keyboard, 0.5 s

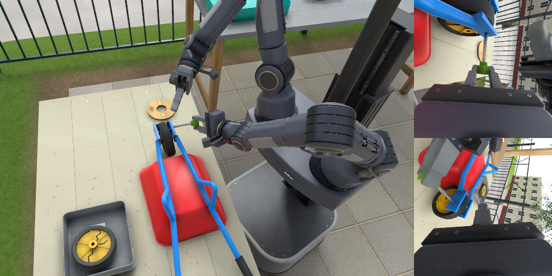R -58 727 707, -27 40 -88, 1 -91 -41, 0. L 15 816 725, -64 46 62, -16 -86 48, 26. Base. Camera 1652, 5 78 63, 100 -6 0

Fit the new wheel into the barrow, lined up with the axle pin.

R> a20 r1 w30 i4 e8 l36 z34 L> x26
